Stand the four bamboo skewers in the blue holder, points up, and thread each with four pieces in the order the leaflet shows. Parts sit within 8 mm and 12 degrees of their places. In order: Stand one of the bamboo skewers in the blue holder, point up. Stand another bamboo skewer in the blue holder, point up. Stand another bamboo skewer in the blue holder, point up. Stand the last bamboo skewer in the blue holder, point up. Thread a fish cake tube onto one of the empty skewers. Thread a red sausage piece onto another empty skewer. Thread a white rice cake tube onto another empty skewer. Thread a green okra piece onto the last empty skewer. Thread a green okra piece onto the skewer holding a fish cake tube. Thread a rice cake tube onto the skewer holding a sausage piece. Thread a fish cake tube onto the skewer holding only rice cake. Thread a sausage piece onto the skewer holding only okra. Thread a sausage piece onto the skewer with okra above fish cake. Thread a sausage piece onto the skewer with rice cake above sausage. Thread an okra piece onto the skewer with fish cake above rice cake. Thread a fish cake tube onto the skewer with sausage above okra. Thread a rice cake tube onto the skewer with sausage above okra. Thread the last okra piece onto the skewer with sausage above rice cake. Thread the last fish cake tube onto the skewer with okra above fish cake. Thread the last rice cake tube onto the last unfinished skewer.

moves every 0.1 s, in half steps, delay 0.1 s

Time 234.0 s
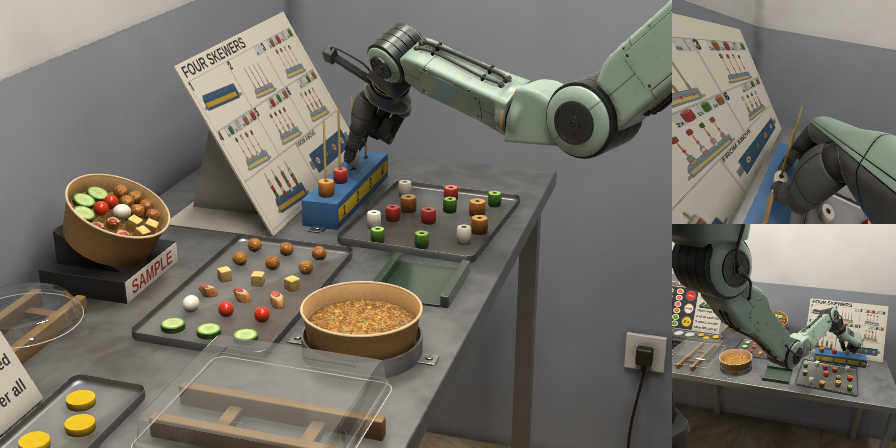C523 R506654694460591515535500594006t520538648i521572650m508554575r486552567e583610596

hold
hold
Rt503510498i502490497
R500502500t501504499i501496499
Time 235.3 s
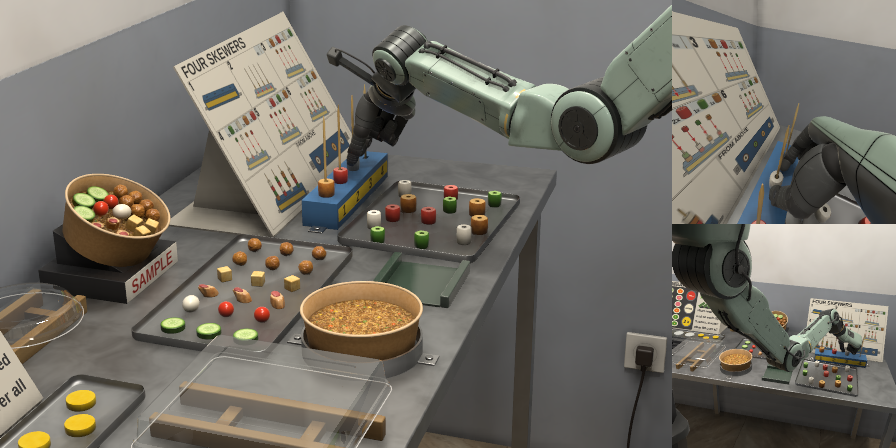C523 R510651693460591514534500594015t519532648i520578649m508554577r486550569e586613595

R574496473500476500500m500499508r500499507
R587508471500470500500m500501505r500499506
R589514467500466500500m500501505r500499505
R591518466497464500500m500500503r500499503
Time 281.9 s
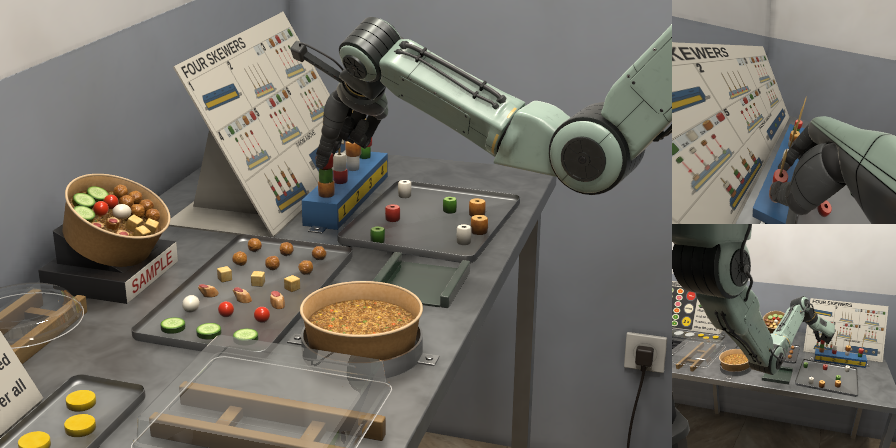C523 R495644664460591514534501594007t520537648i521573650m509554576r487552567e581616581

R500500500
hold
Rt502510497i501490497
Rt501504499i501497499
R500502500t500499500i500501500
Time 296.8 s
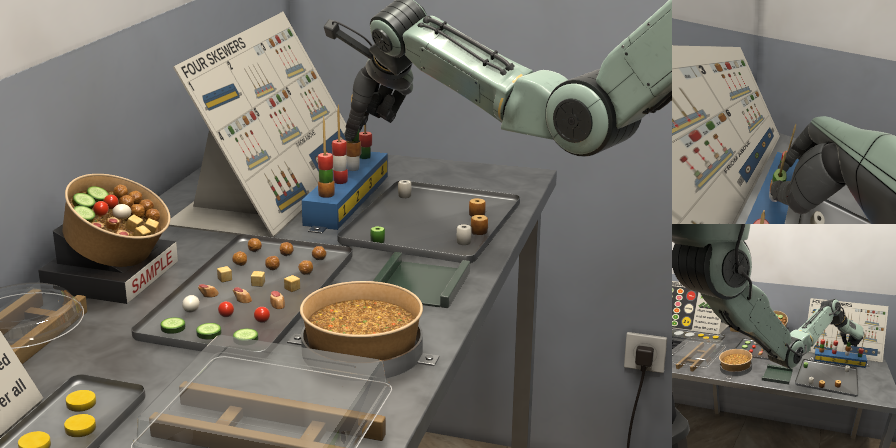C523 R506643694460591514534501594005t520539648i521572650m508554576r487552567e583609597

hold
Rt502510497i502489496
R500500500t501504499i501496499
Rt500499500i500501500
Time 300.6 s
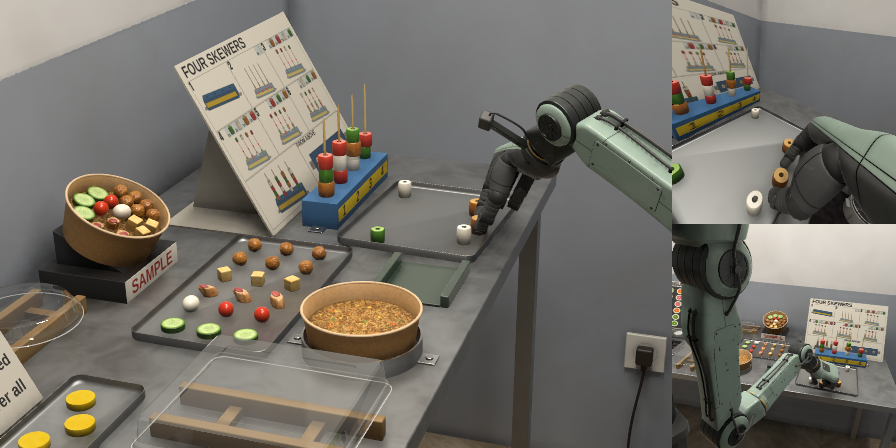C523 R554665646458591506514500599019t520529648i520583650m508552589r487549579e632636549

Ri500497500
Rt500504501i500494500
Ri500494500
R500502500t500505500i501494500
Rt500506500i501494500
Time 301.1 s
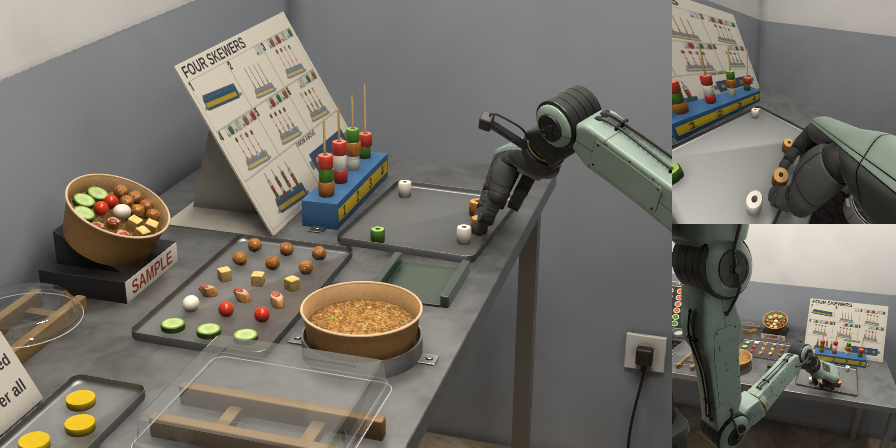C523 R554665646458591506514500599013t520533649i521577650m508552589r487549579e632636549

Rt500506500i501494500
R500496500t500503499i500496499
R500476500t500509497i501490497m500500498r500500498
R496450505t501514495i502485494m500500496r500500496
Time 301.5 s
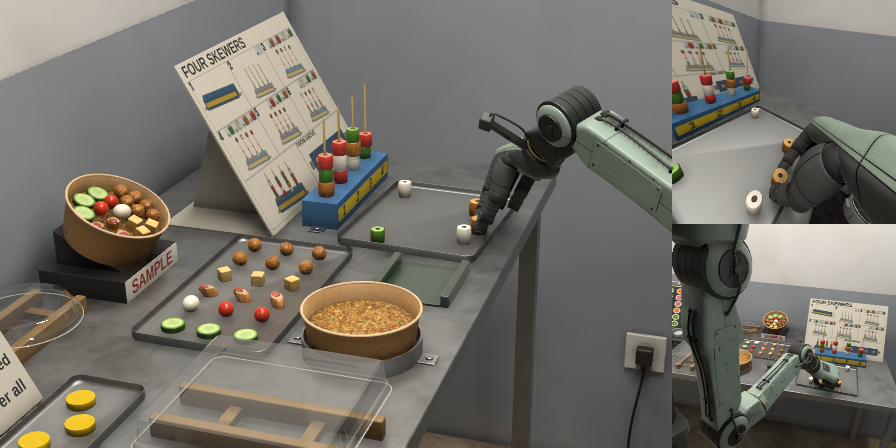C523 R554664646458591506514500599010t519534649i521574651m508552589r487549579e632636549

R489430519t502516496
R481420539t502517495i502484495m500500496r500500497
R470430561500502500500m500500496r500500497
R460444576m500500496r500500497
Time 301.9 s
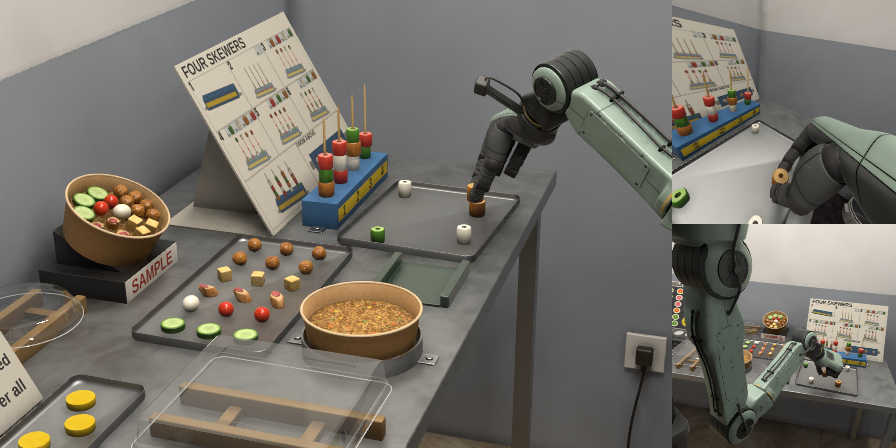C523 R550647654458590506515500599008t519536648i521573650m508552583r487549574e623635560

R457454584i503484495m500500496r500501497
R455456585500502500500m500500496r500501497
R457458586
R457458586t503516496m500501497r500501497
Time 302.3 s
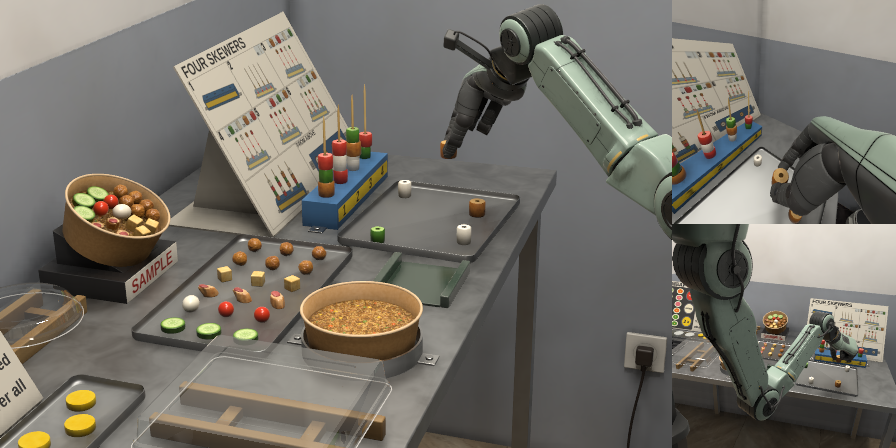C523 R540637673458591506515501599008t519536648i522573650m508552579r487550571e609629579

R458458585
R457458584500502500500
R455458585m500501499r500501499
R455458585503502500500
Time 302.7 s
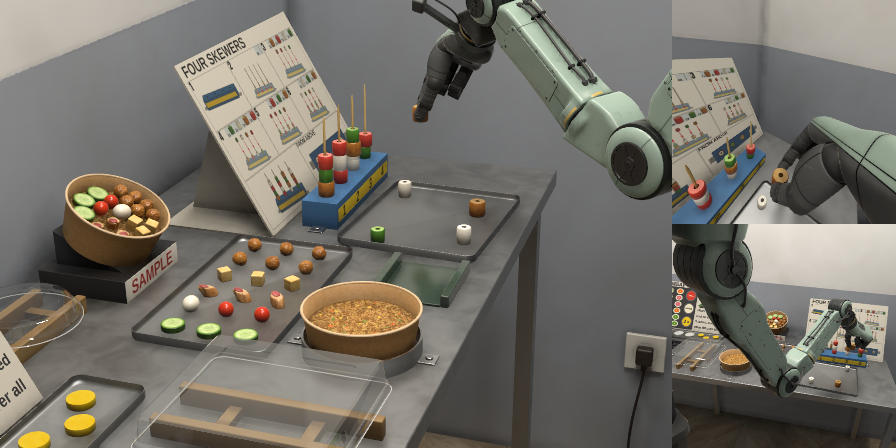C523 R531629690458591505516502599008t519536648i522573650m508554577r487551568e598617597

R452462580
R451468568502502501500
R459480544
R469492521
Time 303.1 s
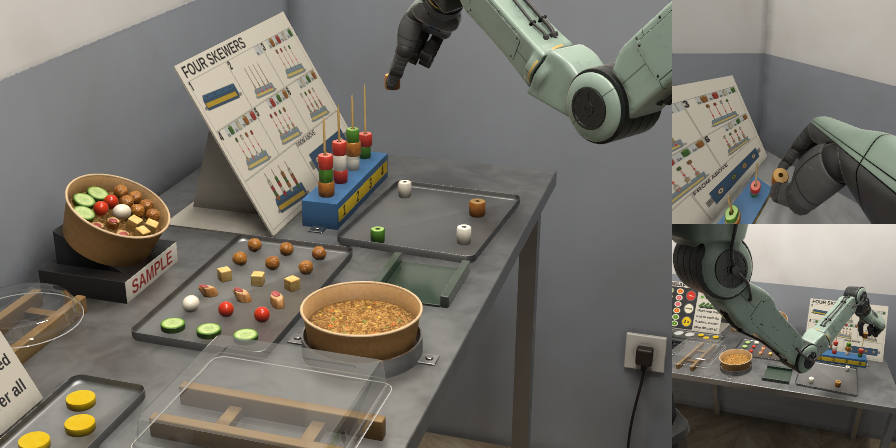C523 R521621706459591506517501599009t519536648i522573650m508554576r487552568e589604609

R481498507
R489498504503502500500
R495498503
hold
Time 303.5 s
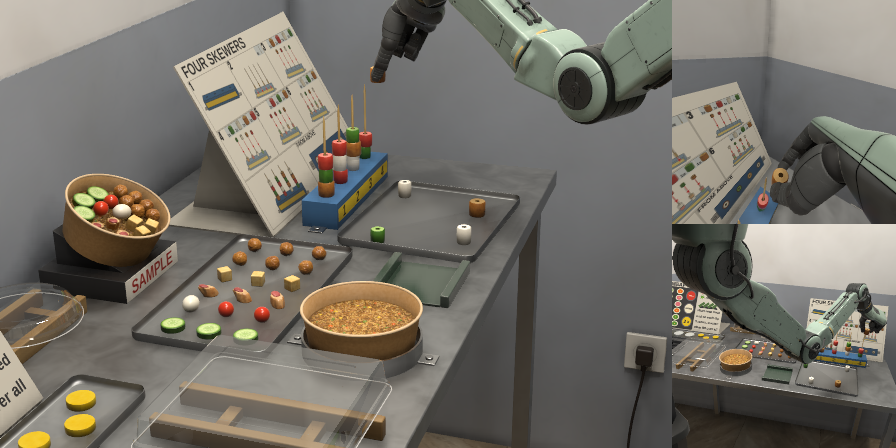C523 R517620708459591507518500598009t519536648i522573650m508554576r487552568e587602610

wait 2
R500500500
hold
Rt504515496
hold
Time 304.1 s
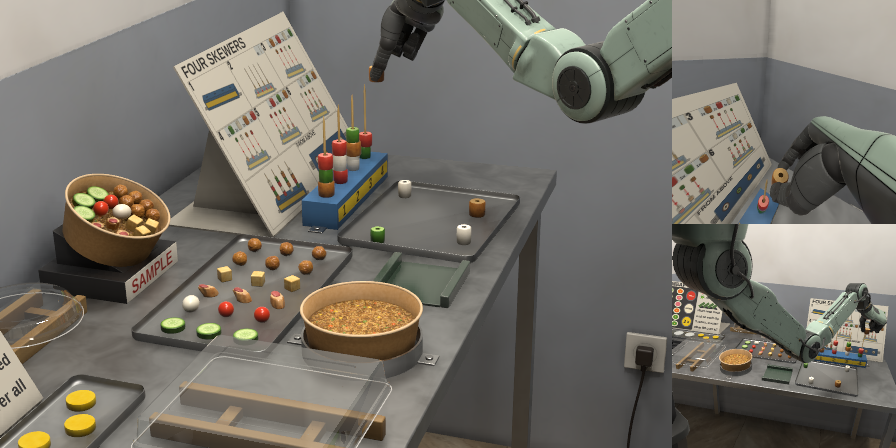C523 R517620708459591507518500598009t519536648i522573650m508554576r487552568e587602610

R497500500
R485500503
R472502505
R475508505
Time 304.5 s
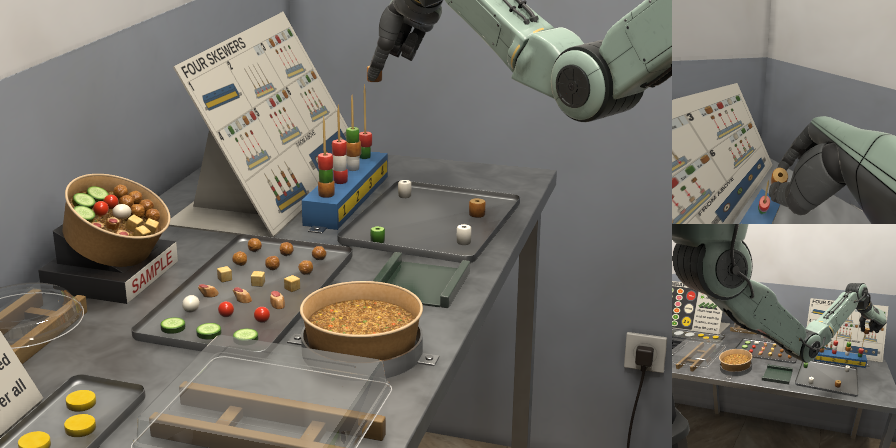C523 R514620709459591507518500598009t521536649i522573650m508554576r487552568e585600610

R485514503
R494522501
R500530500
R503550500
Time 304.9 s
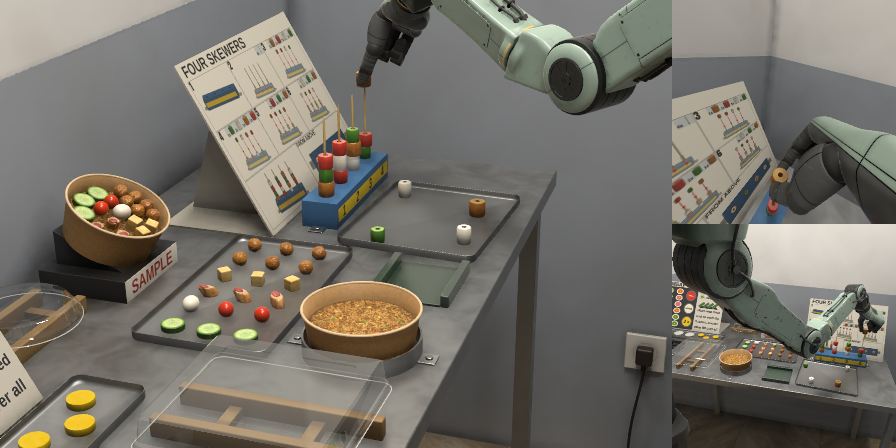C523 R511624710459591507518500598009t521536649i522573650m508554576r487552568e584600610

R500566500
R500568500
R501560498
R501544498
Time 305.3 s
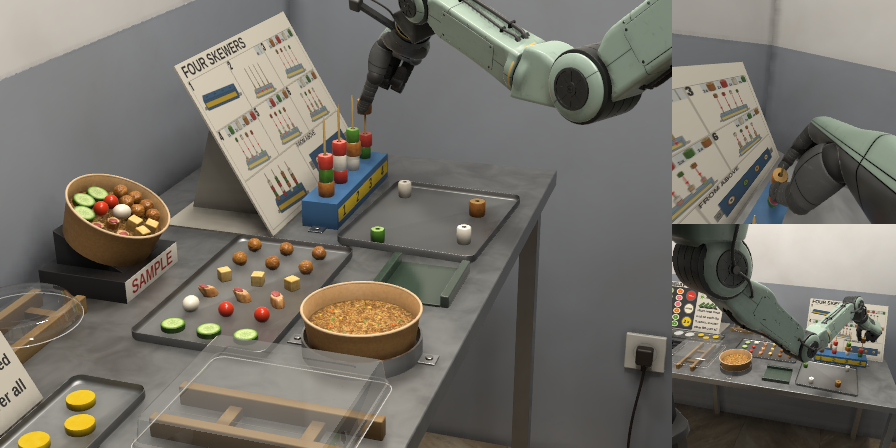C523 R512638710459591507518500598009t521536649i522573650m508554576r487552568e586603608

R500528500
R500512500
hold
hold
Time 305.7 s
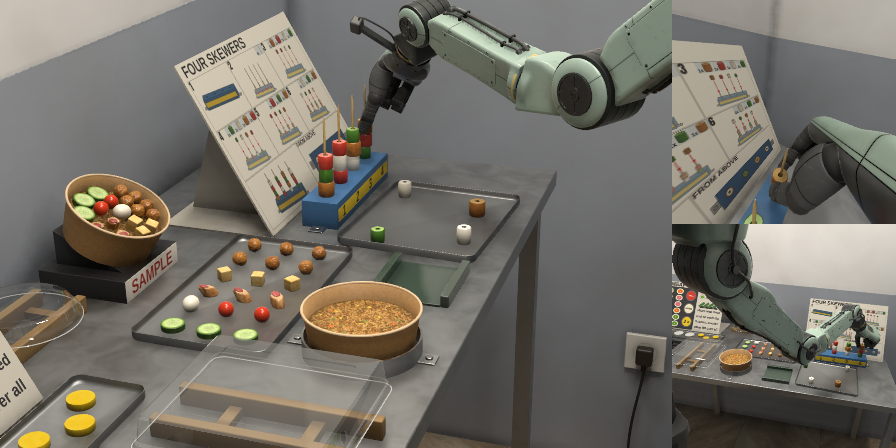C523 R512644710459591507518500598009t521536649i522573650m508554576r487552568e587604607

hold
R500502500t501512497i501488496
Rt500504499i500496499
Rt500499500i500501500
hold
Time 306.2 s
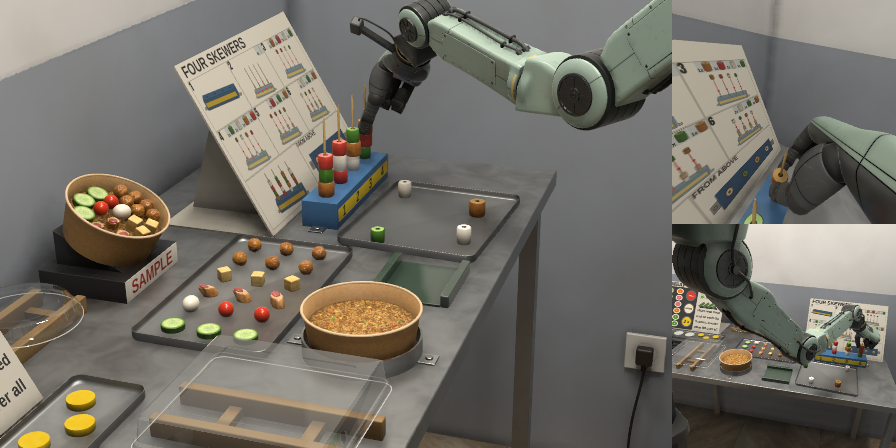C523 R512644710459591507518500598012t521534649i521575651m508554576r487552568e587604607

hold
Rt500499500i500501500
Rt500497500i500503500
R501500498t500495500i499507500m500499503r500499503
R515488494i499505500m500499504r500498507
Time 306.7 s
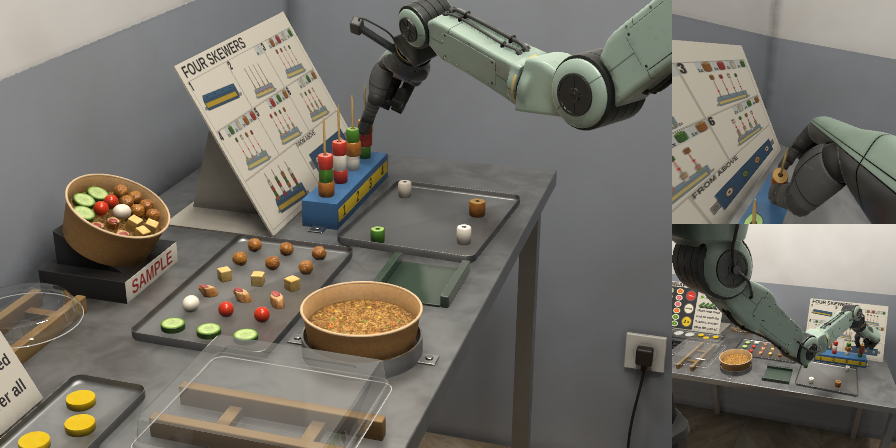C523 R512644710459591507518500598015t520532649i521577651m508554576r487552568e587604607

R531474487t499499500m500500507r500497508
R540482461500502500500t499502500i499500499m500500507r500498507
R542500431500504500500t499502500m499501505r500499505
R539514413500506500500m499500503
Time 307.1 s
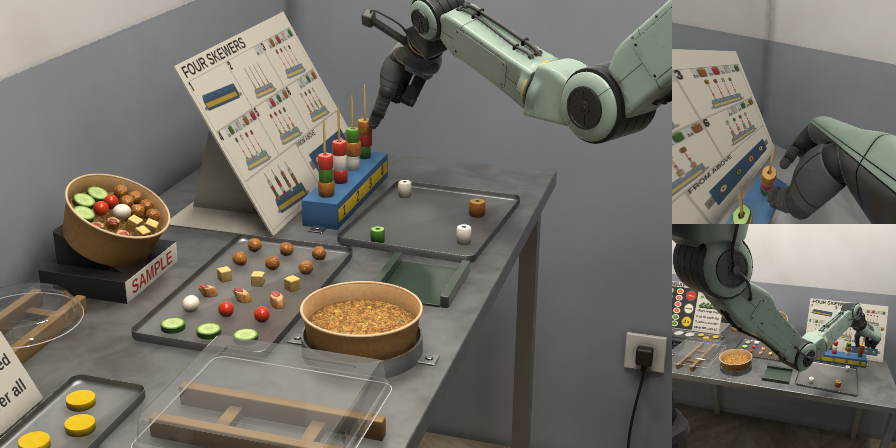C523 R520641701459591508520500598018t520531649i520581650m508553585r487548578e593613600

R534522406499506502500m500500503
R534526406497506500500r500500501
R535526404498506499500m500500502
R537524406498506499500m500500502
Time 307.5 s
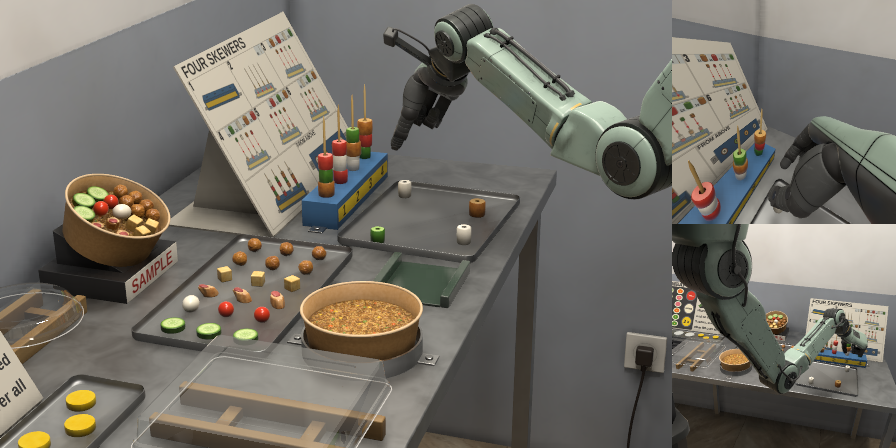C523 R527645683458590510524500597017t519531649i520582650m508553587r487548579e602625583

R534524406498504499500
R534524406498504499500m500499502
R534526406498506499500
R534526406498506499500
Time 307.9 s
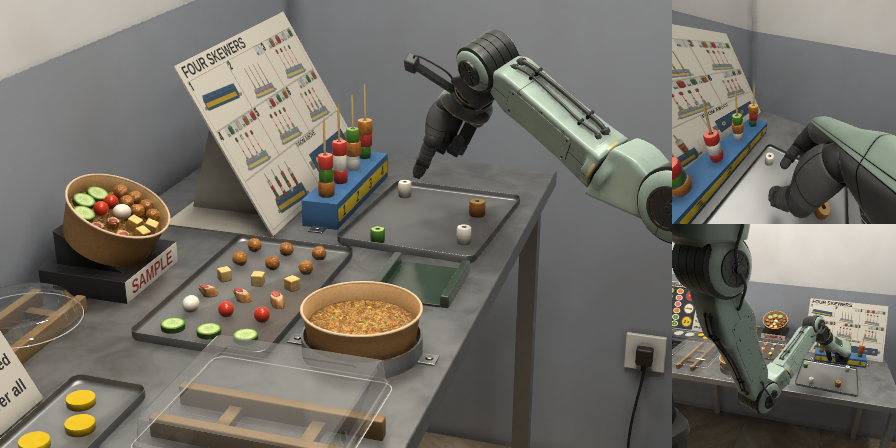C523 R536651659459591513529500596017t519531649i520582650m508552590r487548580e613632567

R534526406497506500500
R533524410499506502500
R532522417498504499500
R524518437498502499500
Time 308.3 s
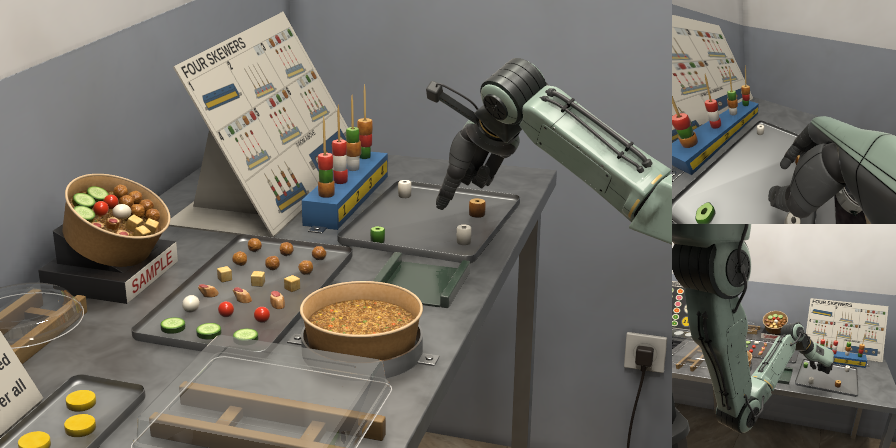C523 R543655641460590514533500594017t519531649i520582650m508552590r487548580e625636554

R513512459498502499500
R508508478498502499500
R503504490
hold
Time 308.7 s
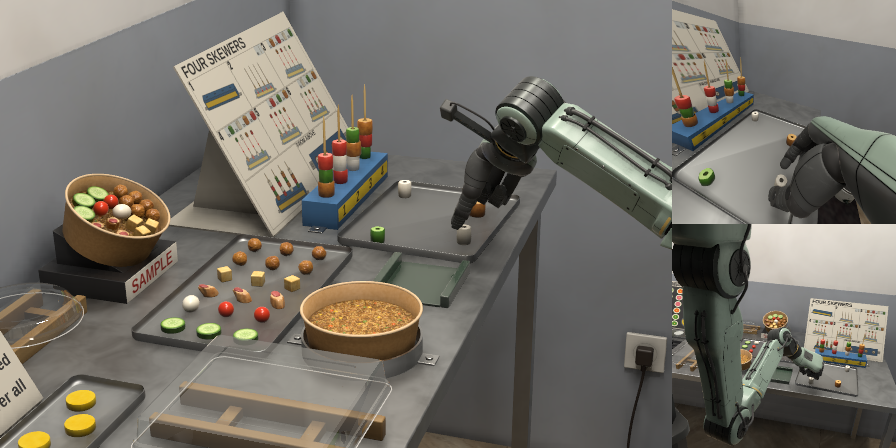C523 R546657633460591515535500594017t519531649i520582650m508552590r487548580e630636551

hold
hold
R504512508
R507526514
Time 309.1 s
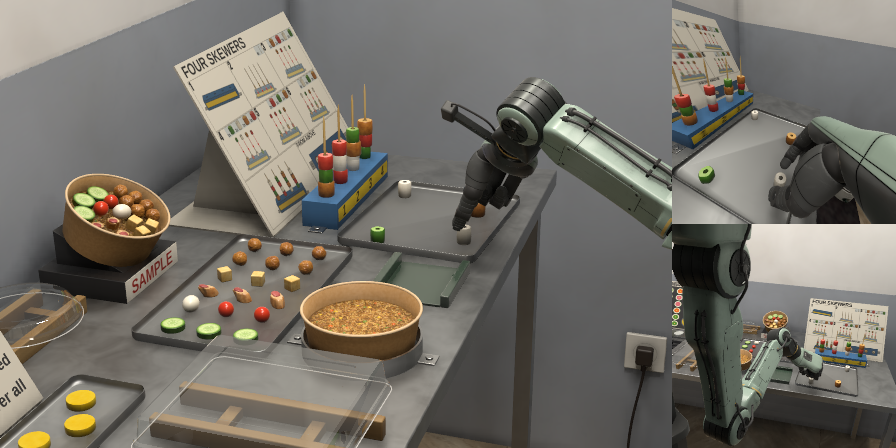C523 R546659634460591514534500594017t519531649i520582650m508552590r487548580e630636551

R508530509
R503528503
R500516500
hold
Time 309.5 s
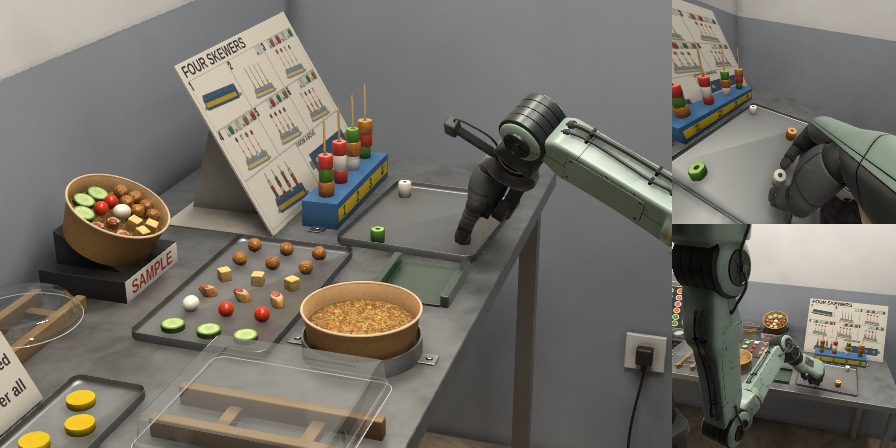C523 R547664635461591514534500594017t519531649i520582650m508552590r487548580e631636550

hold
R500500500t500502500
R500502500t500505500i500496500
Rt500505500
Rt500505500i501496500
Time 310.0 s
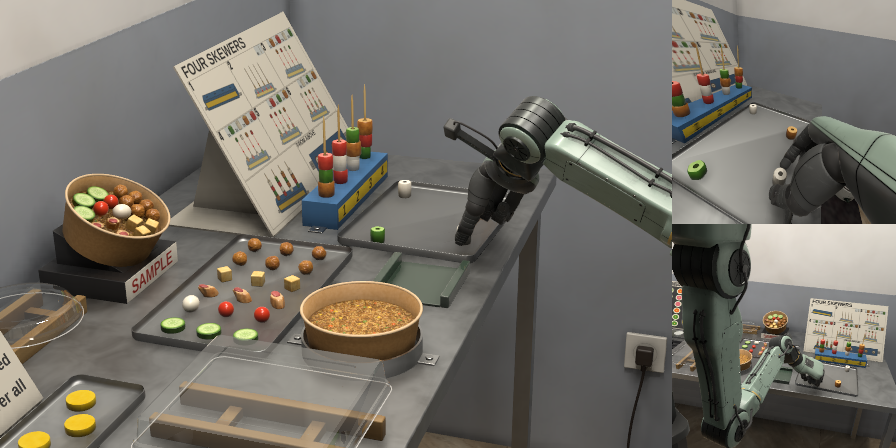C523 R547664635460591514534500594010t520536649i520578650m508552590r487548580e631636550

Rt500504500i501496500
R500496500t500504500i501496500
R500476500t500504500i500496500
R496454502t500503499i500498499m500500499
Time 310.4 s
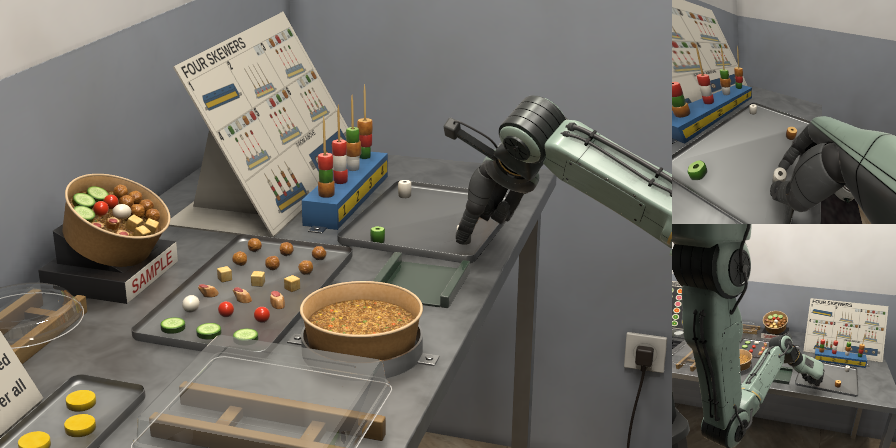C523 R547661635460591514535500594006t520539649i521576650m508552590r487548580e631636550

R485434508t501508497i501493497m500500497r500501498
R473422517t501513496i502487496m500499496r500500496
R454424527t501514495i502486496m500500496
R439436535m500500496r500500496
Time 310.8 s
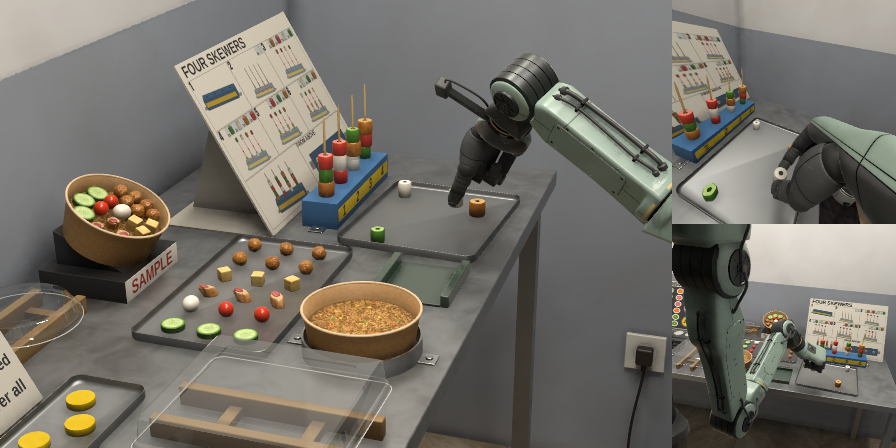C523 R541646639460591514535500594004t519540648i521574649m508552586r487548576e620635557

R430442541m500500496r500500497
R429446542t502513496m500500496r500500497
R429448542m500500496r500501497
R426448542
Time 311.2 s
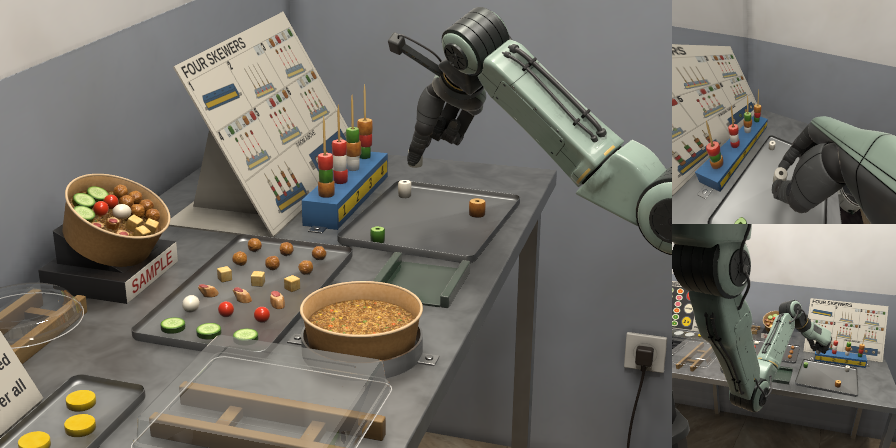C523 R523633649461591514535500594004t519541648i521574649m508552580r487549572e602629569

R426448542m500500496r500501497
R427450541
R428456539m500501497r500501497
R434464536
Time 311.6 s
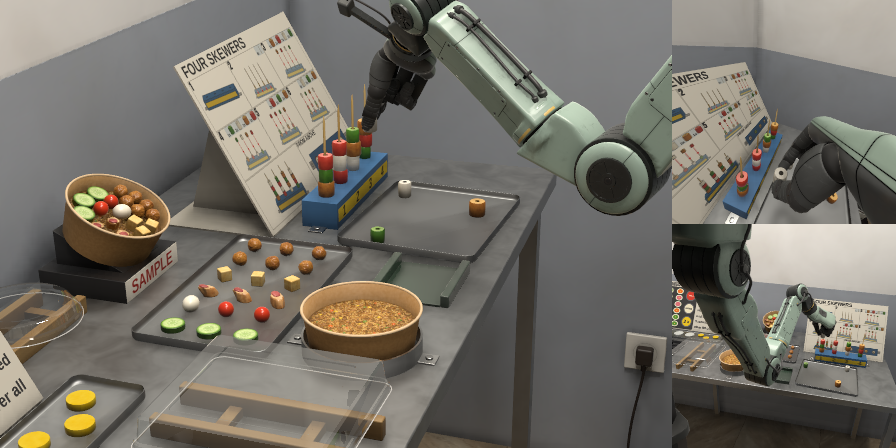C523 R508623657461591514535500594004t519541648i521574649m508553577r487550569e585619580

R453476526
R470490514t503513496m500501499r500501499
R485496506
R492498504
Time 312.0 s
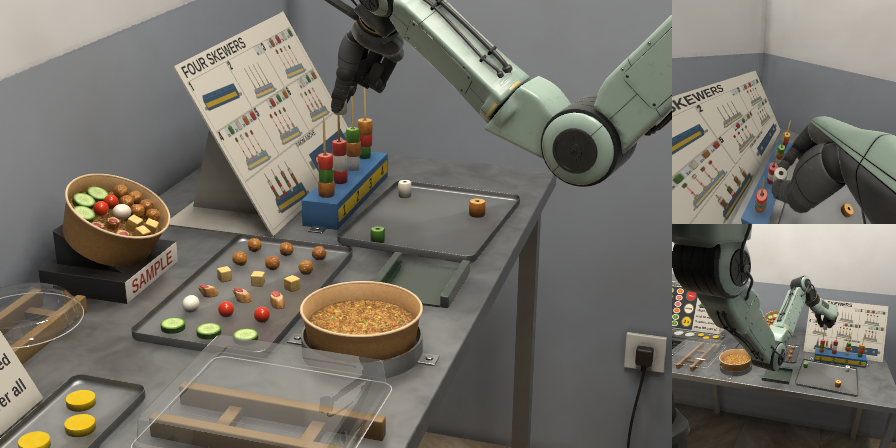C523 R500620661461591514535500594005t520541648i521574649m508554575r487551567e578613583

hold
R497500500
hold
hold
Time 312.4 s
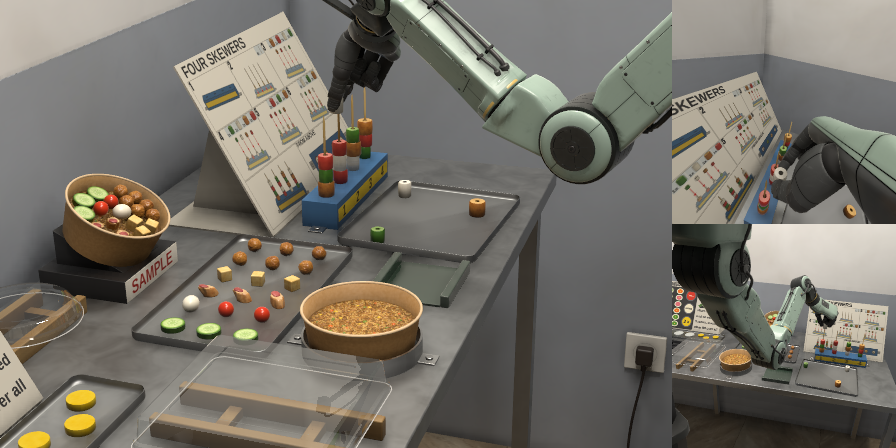C523 R499620661461591514534500594005t520541648i521574649m508554575r487551567e578613583

hold
R483502504
R470504509
R474508507
R486514504
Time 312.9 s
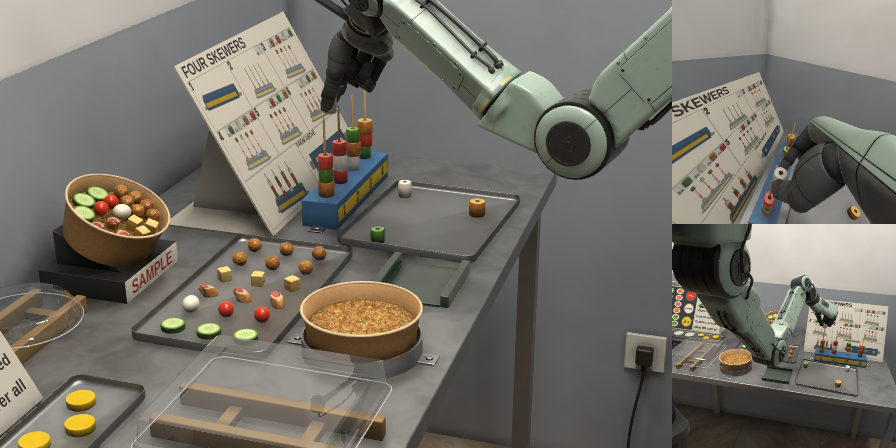C523 R495621663461591514534500594005t520541648i521574649m508554575r487551567e575611584

R497526500
R503538500
R503552500
R503560500
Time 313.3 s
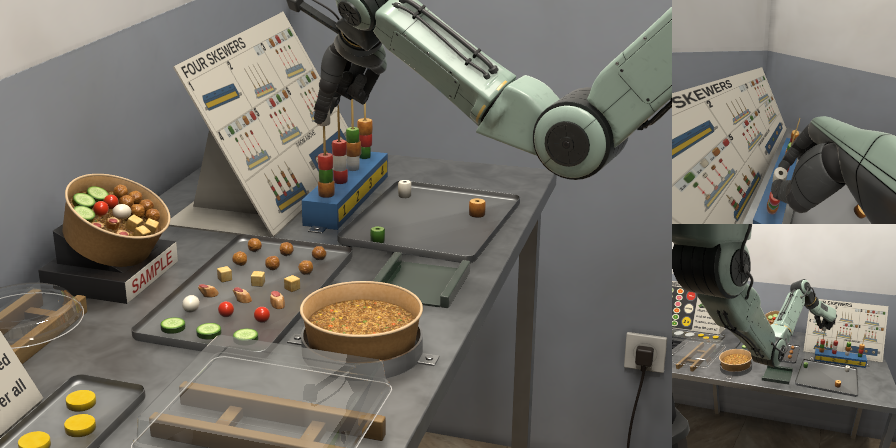C523 R494629663461591514534500594005t520541648i521574649m508554575r487551567e577613583

R503550500
R502530501
R501514498
R501504498
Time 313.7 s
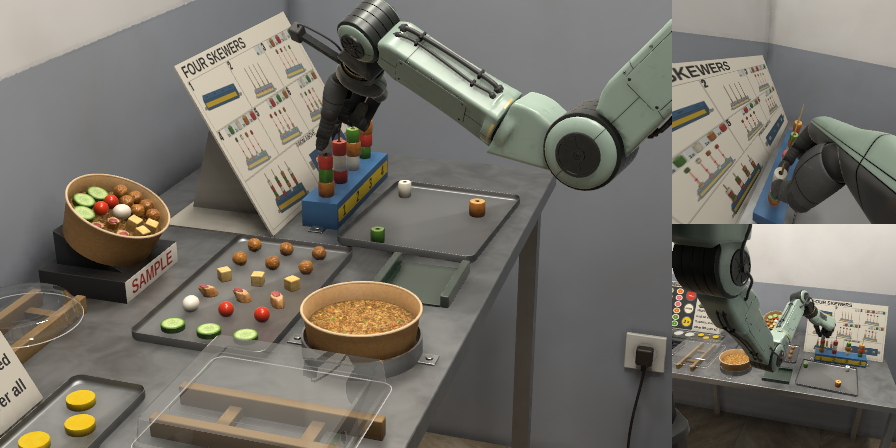C523 R495637663461591514535500594005t520541648i521574649m508554575r487551567e580615581

hold
hold
R500502500t501506498i501493498
Rt500499500i500499500
Ri500501500
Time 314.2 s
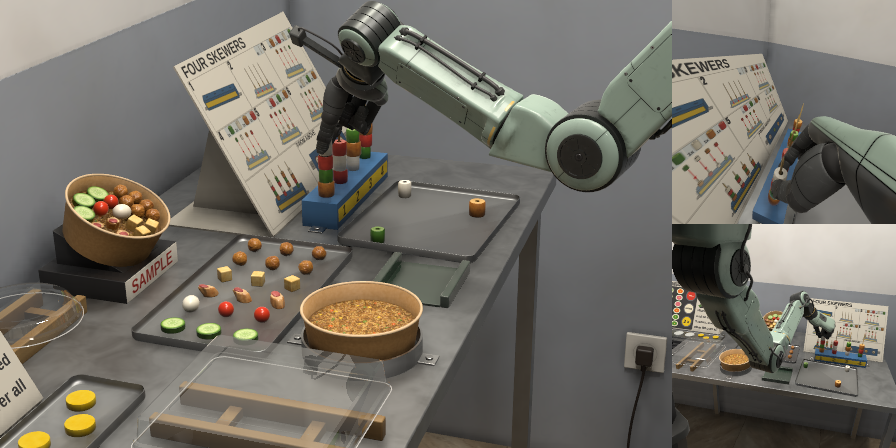C523 R495638663460591514534500594005t519540648i521574649m508554575r487551567e580615581

hold
Rt501500500i500501500
Ri500501500
R503498500t500498500i499502500
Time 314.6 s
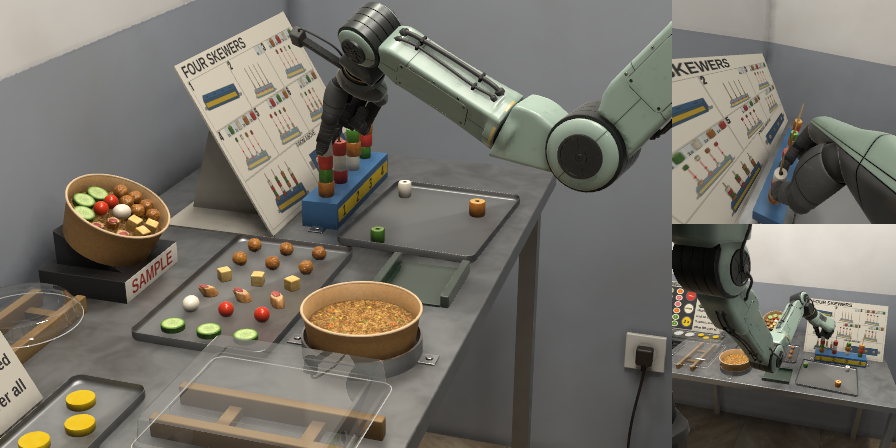C523 R495638663460591514534500594008t520538648i521577650m508554575r487551567e580615581

R516486493500498500500
R530478486500492500500i500501500
R532488483500482500500t500497500m500499506r500498505
R528506479500472500500m500499507r500499506
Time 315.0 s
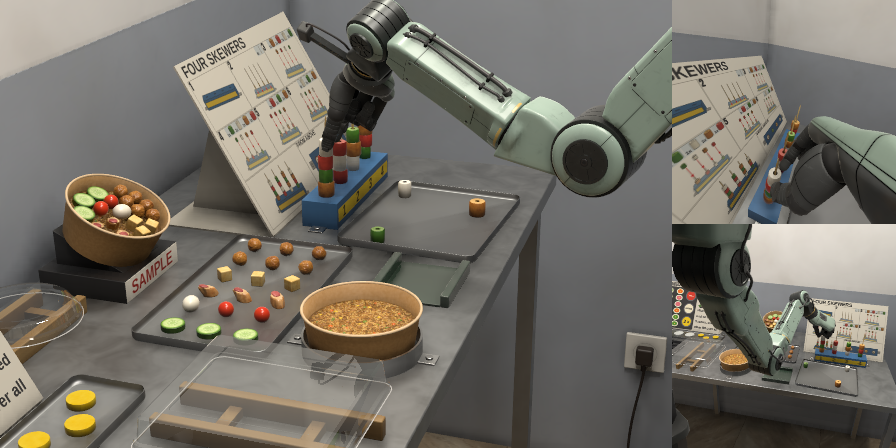C523 R500635660460591512528500596011t520536648i521578650m508554577r487551568e585619580

R521516478500468500500t500497500i500501500r500499506
R517522480499466502500r500499507
R517524480499466502500m500500503
R517524480500466500500r500499504
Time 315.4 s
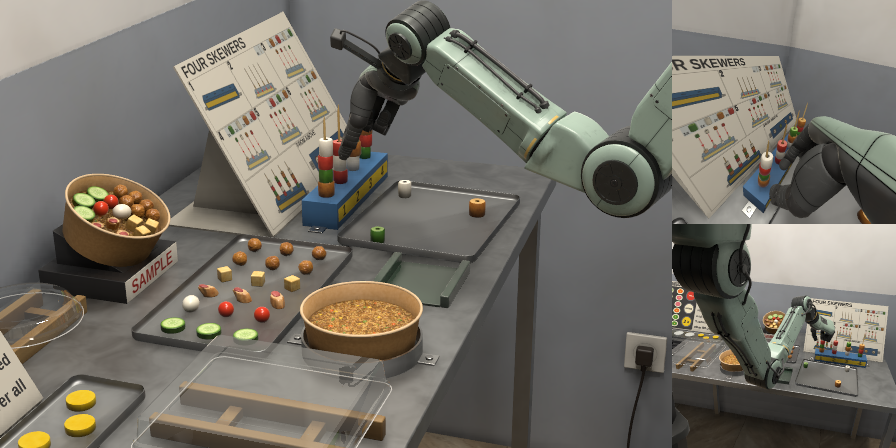C523 R504639655458591502505500600014t519533648i521579650m508553582r487549576e595625577

R515524479500466500500
R514524480499466502500m499500503r500500501
R515524482499466502500r500500501
R515524482500466500500m500500503
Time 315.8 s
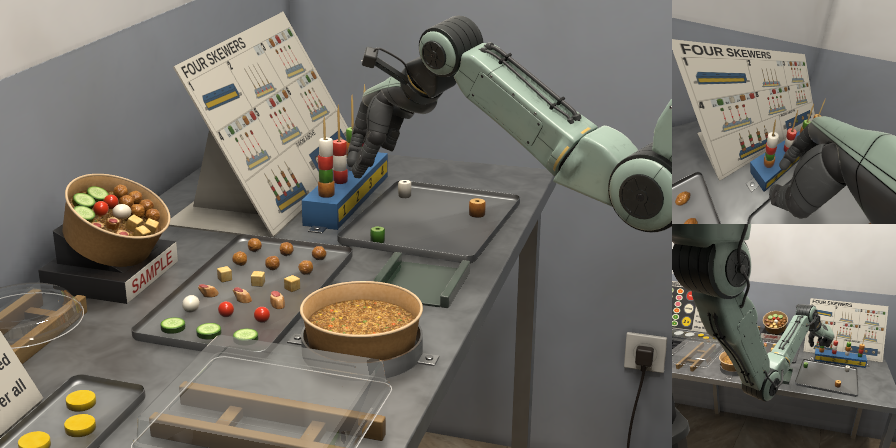C523 R507645650459591490476500597014t519533648i521580650m508553586r487549579e602628575

R515524482500466500500i499500500m500500503
R514524480499466502500
R514526480499466502500
R514526480500466500500t500499501
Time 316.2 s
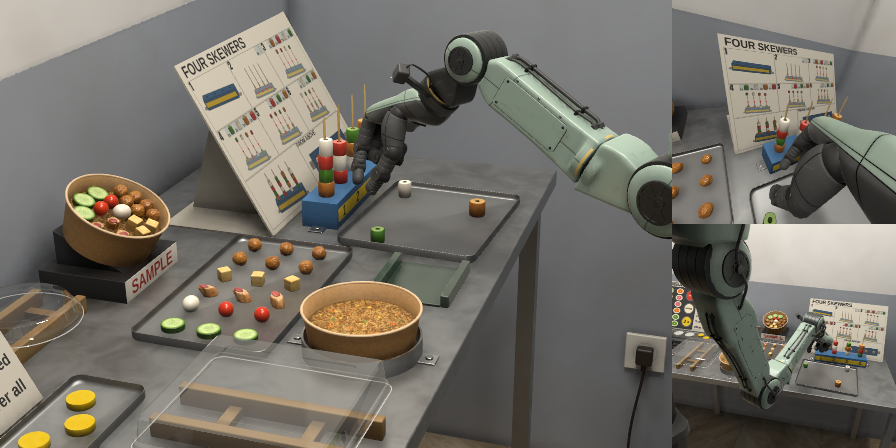C523 R510649645463591480454500589014t519533648i520580650m508552589r487549580e607629575

R514524480500466500500
R514524480499466502500
R514522480497468500500
R513520482498470499500
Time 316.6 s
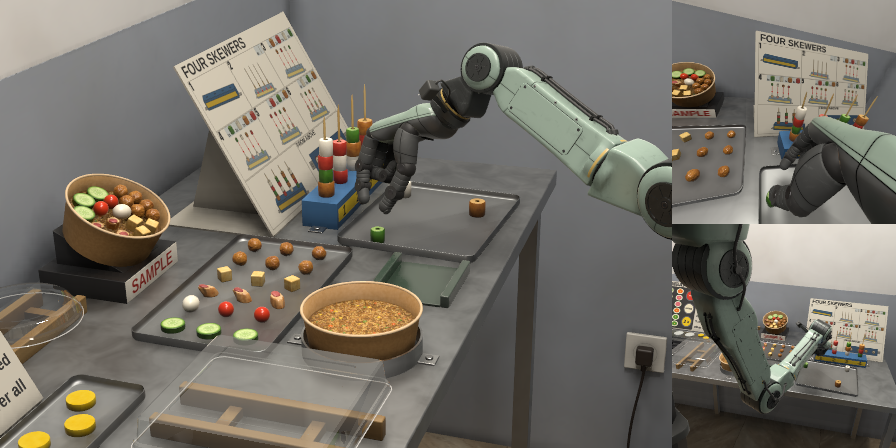C523 R514655640469591471432500573015t519532649i520580650m508552589r487549580e610630576

R509516486500478500500
R505510491500486500500
hold
R501502498500498500500
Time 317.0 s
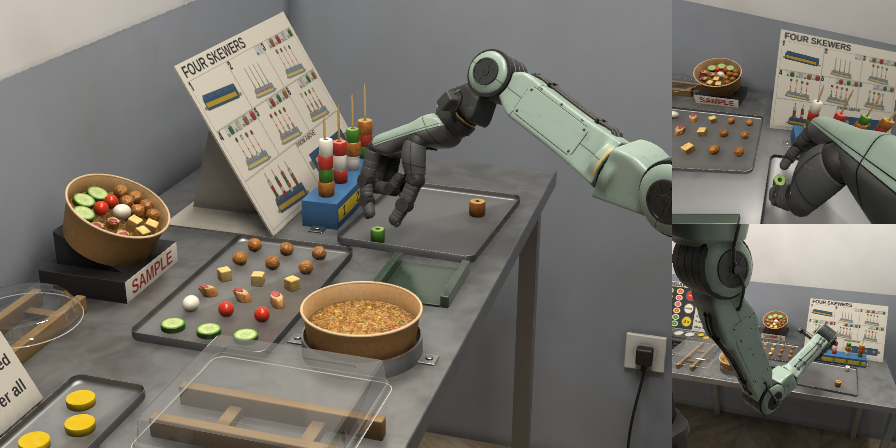C523 R516658637474591467422500562015t519532649i520580650m508552589r487549580e610630576

hold
hold
hold
R492512506
R486524514
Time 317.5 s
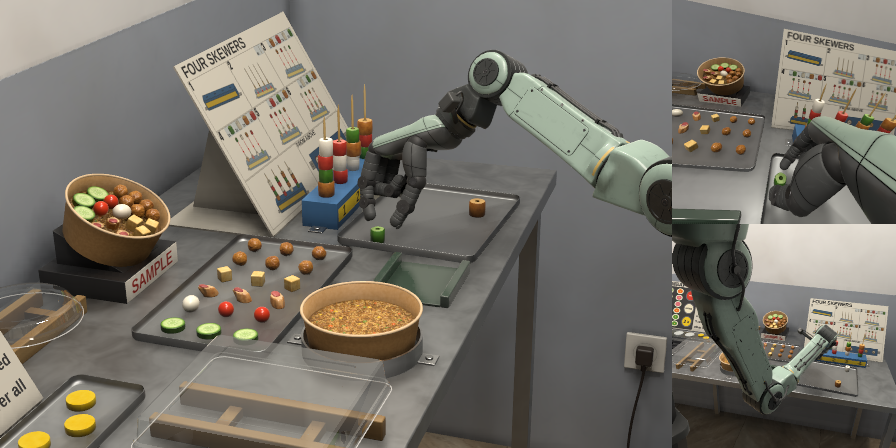C523 R516659638474591467422500562015t519532649i520580650m508552589r487549580e610629577

R490530510
R497528503
R501518498500500500500
hold
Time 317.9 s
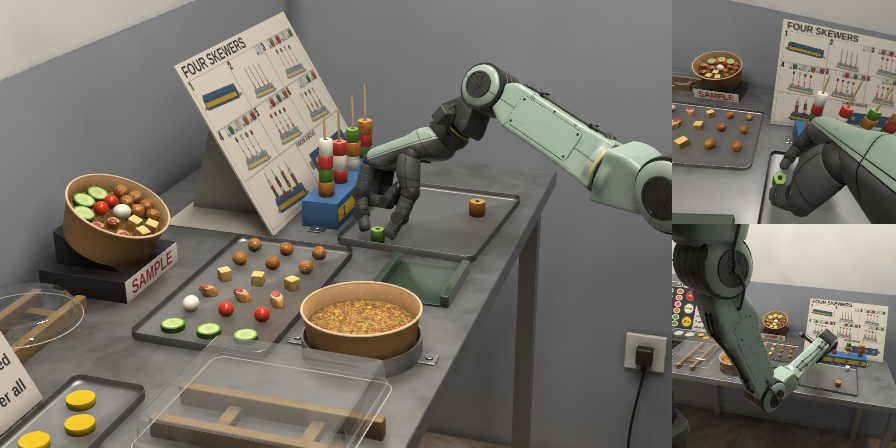C523 R514665639474591467421500562015t519532649i520580650m508552589r487549580e609629577

R500500500
hold
Rt500503500i500499500
R500500500t500506500i500496500
R500502500t500506500
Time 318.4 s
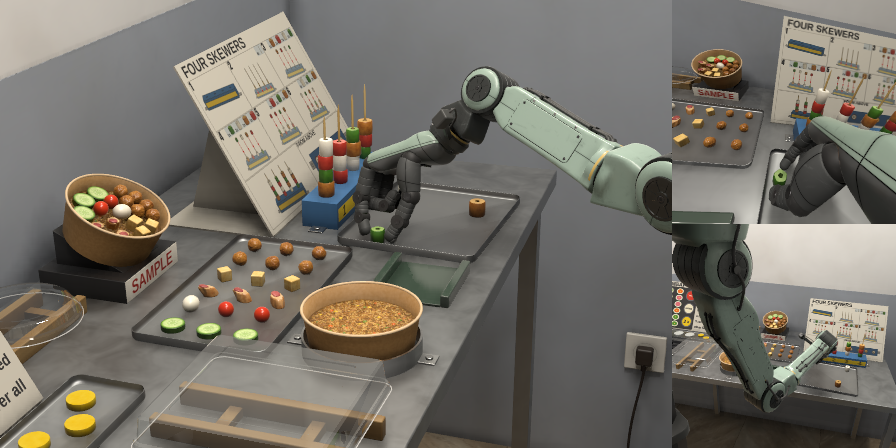C523 R514665639474591467421500562013t519534649i520579650m508552589r487549580e609629577

Rt500505500i500496500
Rt500505500i501495500
Rt500501500i500499500
R500496500t501506498i501494498m500500499r500500499
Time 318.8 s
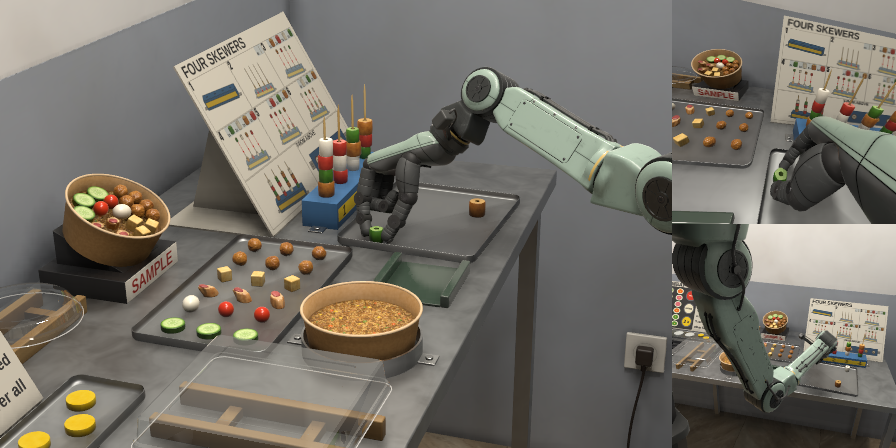C523 R514665639474591467421500562006t519539649i521576650m508553589r487549580e609629577

R500476500t501512496i501489496m500500496r500500496
R500450503500504500500t501516495i502486496
R500430513500514500500i502487496m500500496r500500496
R499424523500524500500i502486496m500500496r500500497
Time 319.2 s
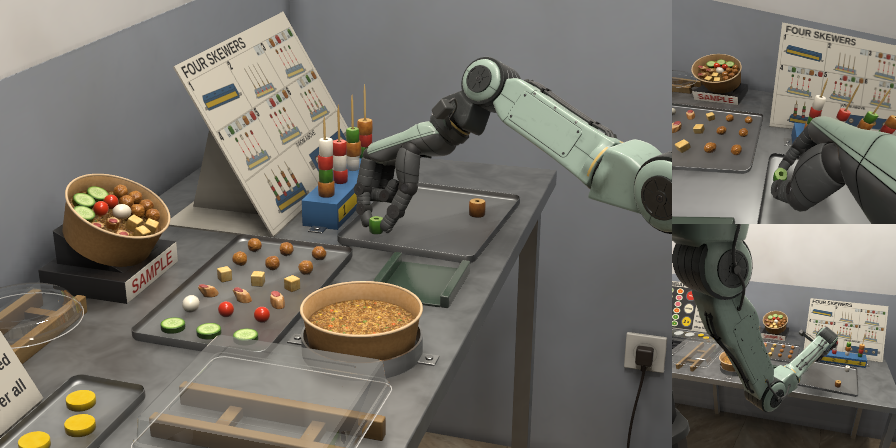C523 R514658640473591468423500564004t519541648i521574650m508553586r487549576e608629578

R499434530500530500500t502514496m500500496r500500497
R496448533500534500500t503514496m500500496r500500497
R496460533500534500500m500500496r500501497
R499468533500534500500
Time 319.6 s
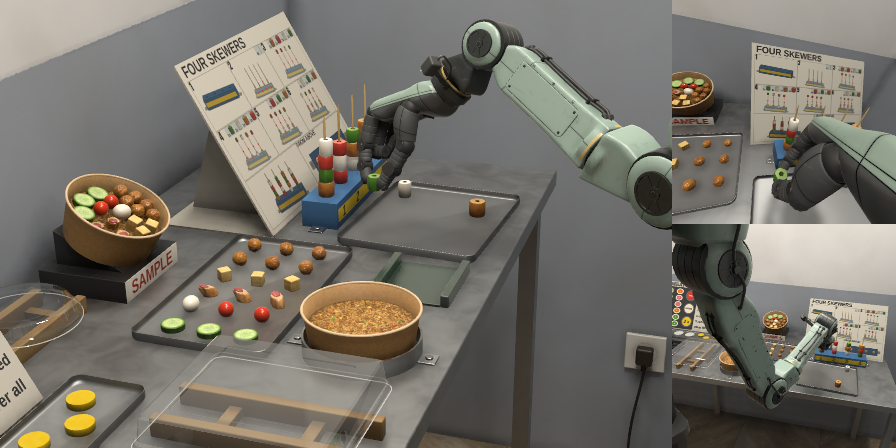C523 R513643648465590476444500583004t519540649i521574650m508553580r487549571e605627580

R499470533500536500500m500500497r500501497
R497472532501536498500
R496472533501534498500m500501497r500501498
R496472533500534500500
